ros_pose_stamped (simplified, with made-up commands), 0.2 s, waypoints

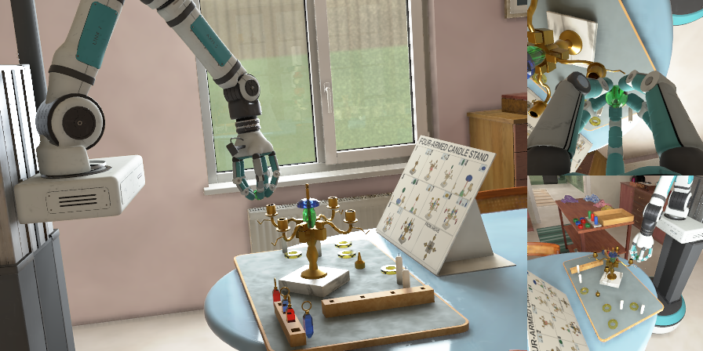R 437 200 230, 8 -10 -99, -16 98 -11, 25, tips 0 -18 147, 20 -6 146, 13 18 146, -12 17 146, -18 -6 147. Base. Camera 434 -1369 543, 1 99 -17, 100 -3 -9
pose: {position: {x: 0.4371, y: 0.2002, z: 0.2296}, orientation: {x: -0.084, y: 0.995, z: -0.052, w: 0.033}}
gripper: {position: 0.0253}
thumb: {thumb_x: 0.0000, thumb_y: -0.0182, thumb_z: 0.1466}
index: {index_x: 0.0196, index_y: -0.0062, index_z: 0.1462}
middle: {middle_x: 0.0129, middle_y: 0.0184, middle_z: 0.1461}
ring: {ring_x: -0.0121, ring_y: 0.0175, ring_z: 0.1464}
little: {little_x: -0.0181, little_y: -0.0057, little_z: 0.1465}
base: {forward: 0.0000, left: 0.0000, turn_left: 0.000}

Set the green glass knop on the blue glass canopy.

pose: {position: {x: 0.4735, y: 0.1715, z: 0.2594}, orientation: {x: -0.056, y: 0.996, z: -0.057, w: 0.030}}
gripper: {position: 0.0104}
thumb: {thumb_x: 0.0000, thumb_y: -0.0111, thumb_z: 0.1431}
index: {index_x: 0.0106, index_y: -0.0034, index_z: 0.1417}
middle: {middle_x: 0.0078, middle_y: 0.0104, middle_z: 0.1421}
ring: {ring_x: -0.0066, ring_y: 0.0091, ring_z: 0.1415}
little: {little_x: -0.0092, little_y: -0.0030, little_z: 0.1418}
base: {forward: 0.0000, left: -0.0001, turn_left: 0.000}
